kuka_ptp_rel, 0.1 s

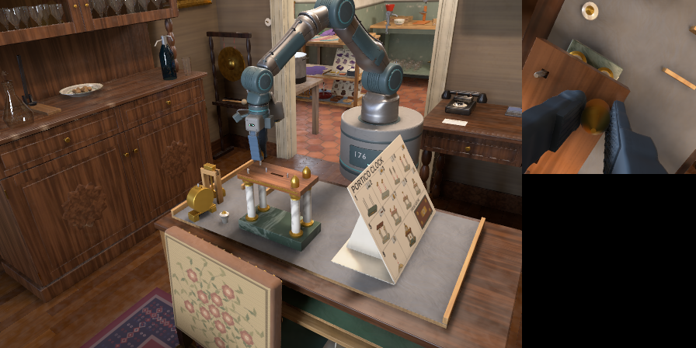R joints 16 41 80 -1 59 -118, 650 -176 256, 0 -1 -100, -97 -23 0, 24. Torso joints 299. Base. Camera 1615 543 796, -71 -54 -45, -58 82 -6

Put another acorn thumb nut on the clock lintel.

PTP_REL {A1 0.04, A2 0.25, A3 0.20, A4 0.00, A5 -0.44, A6 -0.03}
GRIP(0.0)
